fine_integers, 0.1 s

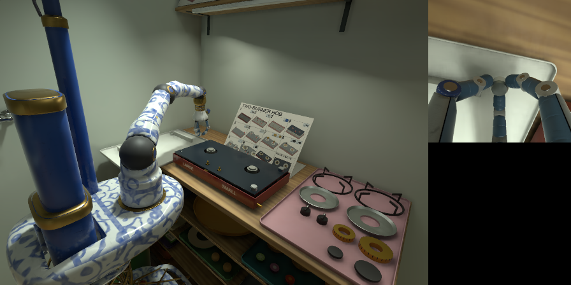R 623 318 66, 8 3 -100, -29 -95 -5, 21, tips 0 -19 146, 16 9 146, -16 9 146. Base. Camera -230 -605 527, 67 63 -38, 70 -72 4
62340,31756,6577,-30616,4643,-1102,2108,0,-1895,14591,1553,885,14574,-1641,915,14560,0,0,0

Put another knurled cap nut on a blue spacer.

60706,28263,9289,-30835,2936,-1077,607,0,-1403,14357,1025,632,14319,-949,480,14263,-8,17,1
